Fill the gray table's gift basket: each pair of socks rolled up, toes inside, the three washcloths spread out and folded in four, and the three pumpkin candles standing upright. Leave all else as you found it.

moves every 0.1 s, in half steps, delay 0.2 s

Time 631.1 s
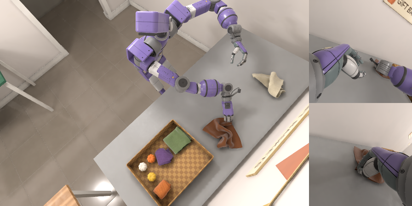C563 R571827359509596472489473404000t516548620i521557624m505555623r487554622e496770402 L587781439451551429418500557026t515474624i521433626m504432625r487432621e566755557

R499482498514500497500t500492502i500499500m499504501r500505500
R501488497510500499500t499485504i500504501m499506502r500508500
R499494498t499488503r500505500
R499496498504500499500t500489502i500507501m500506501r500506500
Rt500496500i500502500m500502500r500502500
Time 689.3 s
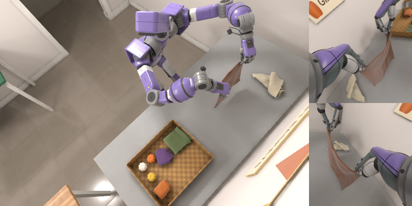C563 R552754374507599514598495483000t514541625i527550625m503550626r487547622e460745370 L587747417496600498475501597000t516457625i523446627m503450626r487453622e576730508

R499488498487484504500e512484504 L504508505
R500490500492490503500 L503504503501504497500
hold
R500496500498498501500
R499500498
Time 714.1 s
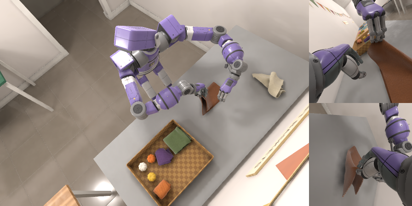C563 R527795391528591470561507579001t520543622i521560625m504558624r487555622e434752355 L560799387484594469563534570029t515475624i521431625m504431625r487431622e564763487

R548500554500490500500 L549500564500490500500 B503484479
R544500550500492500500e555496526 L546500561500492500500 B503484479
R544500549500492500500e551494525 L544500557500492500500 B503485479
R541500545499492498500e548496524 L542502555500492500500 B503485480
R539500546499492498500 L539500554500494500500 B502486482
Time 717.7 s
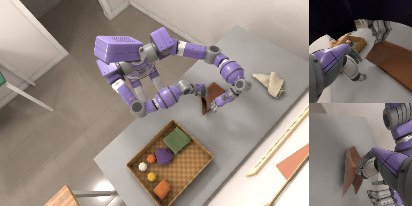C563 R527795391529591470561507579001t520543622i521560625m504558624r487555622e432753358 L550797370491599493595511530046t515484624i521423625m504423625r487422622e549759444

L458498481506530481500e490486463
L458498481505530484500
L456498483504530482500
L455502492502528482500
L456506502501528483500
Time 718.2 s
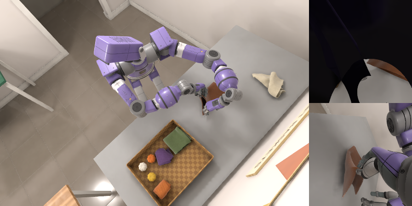C563 R527795391529591470561507579001t520543622i521560625m504558624r487555622e432753358 L540797365506600499600494504046t515484624i521423625m504423625r487422622e546757434

L455510511501528483500
L461512515499526484500
L469514515498522488500
L482518515499516492500
L494520513
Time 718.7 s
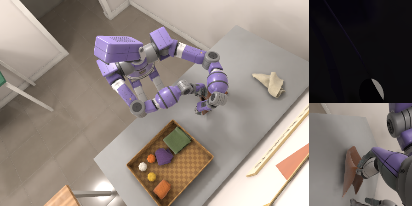C563 R527795391529591470561507579001t520543622i521560625m504558624r487555622e432753358 L529799367521598495596479480046t515484624i521423625m504423625r487422622e545757431

L504522513500502500500
L508526512
L508526512
L508524512
L508522512
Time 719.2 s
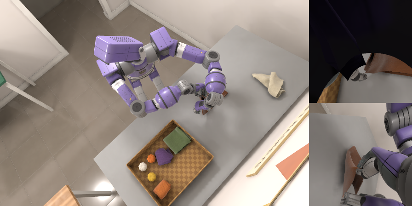C563 R527795391529591470561507579001t520543622i521560625m504558624r487555622e432753358 L529804370523597494594476475046t515484624i521423625m504423625r487422622e545759434

L508522512
L507518508
L504512505
hold
hold
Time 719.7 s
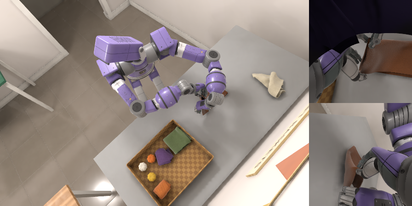C563 R527795391529591470561507579001t520543622i521560625m504558624r487555622e432753358 L531810372523597494594476475046t515484624i521423625m504423625r487422622e546761437

Lt500497500i500503500m500503500r500503500
Lt501494500m500502500
Lt500497500i500502500m500502500r500502500
Lt500497500i500502500m500501500r500503500
Lt501490498i500507499m500504499
Lt500498500i500502500m500501500
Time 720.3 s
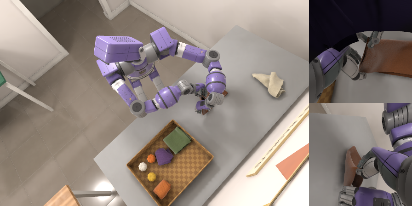C563 R527795391529591470561507579001t520543622i521560625m504558624r487555622e432753358 L531810373523597494594476475039t515479624i521425625m504425625r487425622e546762438

Lt500493498i500505499m500503499r500506500
Lt500490498i500506499m500504499r500506500
Lr500505500
Lt501488497i500507498m500505499r500503500
Lt501489497i500507498m500506499r500503500
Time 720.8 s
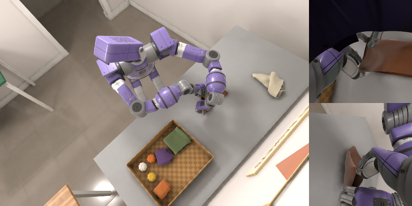C563 R527795391529591470561507579001t520543622i521560625m504558624r487555622e432753358 L531810373523597494594476475021t516468622i521434624m504430624r487432622e546762438

Lt501490497i500507498r500503500
Lt501492497i500506499m500505499r500503500
Lt501491497i500507499m500504500r500503500
Lt501490497i499508499m500504500r500503500
Lt501489496i499509498m500503500r500503500
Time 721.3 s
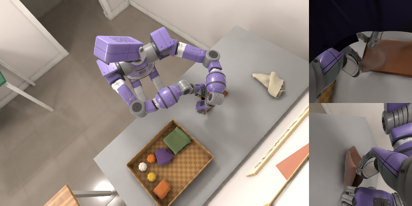C563 R527795391529591470561507579001t520543622i521560625m504558624r487555622e432753358 L531810373523597494594476475004t517458620i521440623m504438623r487437622e546762438

Lt501487495i499511497m500504499r500504500
L498502501t501486494i500512496m500504499r500504500
hold
Lm500504499r500502500
Lt501485494i499512496
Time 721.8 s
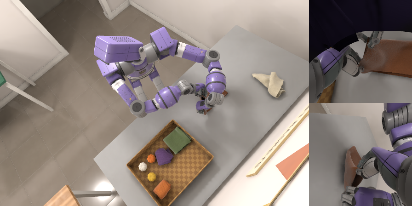C563 R527795391529591470561507579001t520543622i521560625m504558624r487555622e432753358 L531810373523597494594476475001t517457621i521440624m504442623r487442622e546762438

hold
Li499513496r500501500
Lt501484493i500514495m501504499
Lr500502500
Li499514495m500505499
hold
Lm500505498
Lt501483493i500515495
hold
Lr500501500
Lt501482492m500505498
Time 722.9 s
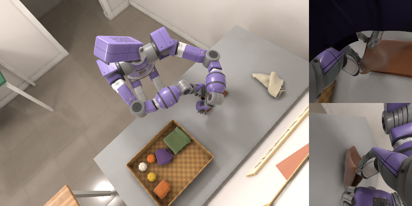C563 R527795391529591470561507579001t520543622i521560625m504558624r487555622e432753358 L531810373523597494594476475000t517457622i521441625m504443624r487446622e546762438

Lr500501500
R499500498 L504498499498496501500i498516494
R501502496501500497500e497492497 L506498498498492501500m501506498
R500504494503502497500e494486494 L511496494496486501500
R501504491503502495500e491490492 L513494489492480503500r500501500
R500506487503502495500e489502491 L517490488491474503500e508492516
R500506487504502494500e487508492 L518488485491470505500e508490518
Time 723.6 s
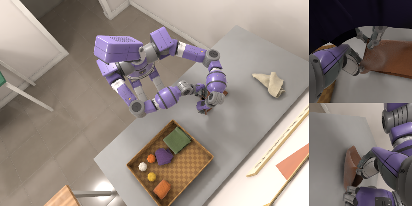C563 R527795391530591471561505579001t520543622i521560625m504558624r487555622e431751357 L532810372523597494595476481000t517457622i521441625m504444625r487447622e547761439

R499508485504504494500 L522488484489468506500t501481491
R501510485504504494500 L522490484489468506500
R504508482504504494500 L523490482489470504500
R507508477504504494500 L526490477486470503500t502481492
R513508470502506493500 L526490472485470501500
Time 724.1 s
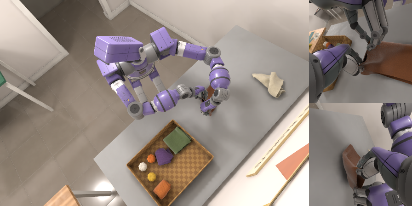C563 R527797387533590473564500577001t519543622i522560625m504558624r487555622e428753355 L537807368521597491598480508000t516457622i521441626m504444625r487448622e548760443

R518510466503506495500 L530492469485470499500m500506497
R523508461503506495500 L535492465484470497500
R525508460503508495500 L536492463484470497500
R524510458501508496500 L535492461484470497500
R524510458501508496500 L533492459484470497500
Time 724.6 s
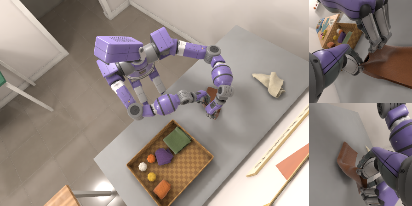C563 R531799379537589474567494574001t519543622i522560625m504558624r487555622e428757356 L544805361524596485592483536000t515457622i521441626m504443625r487448622e549760445

R524508458503508495500 L533492459484472497500t503481491i499516494
R523506456503506495500m500496499 L532492458486474496500
R520506453503506495500e511504509 L528494452490478495500
R517506450503504495500t499514494e511496507 L524496447494484494500
R515504444503502495500r500499500e511494507 L519498443498490494500
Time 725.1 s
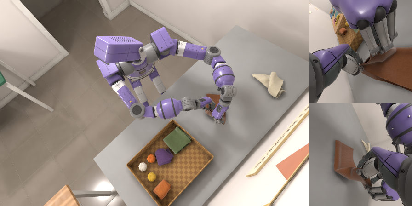C563 R538802368538588473572490569001t518542622i521560625m504558624r487555622e430760358 L553803350530593480579487561000t515457622i522441626m504443625r487448622e548761443

R512502441504500494500e511496507 L514498440500496494500
R503498440504500494500i499487495e508496504 L504496437502498493500
R493496443503500497500e503496501 L495496442503500495500
R480494448503500497500e489496491 L480494448503500495500
R471492453e478496484 L469494451
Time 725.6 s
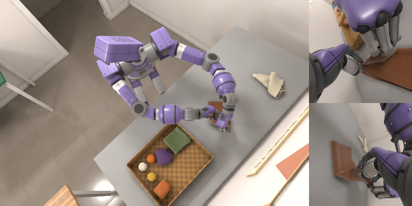C563 R541802353542587475572484567001t517542622i521560625m504557624r487554622e433759360 L558802336536591482573485567000t515457623i523442626m504443625r487448622e543760429

R460490457 L459490455
R452490459 L454492457
R450492458 L452490457
R450492458 L452490457
R456492464 L457490462
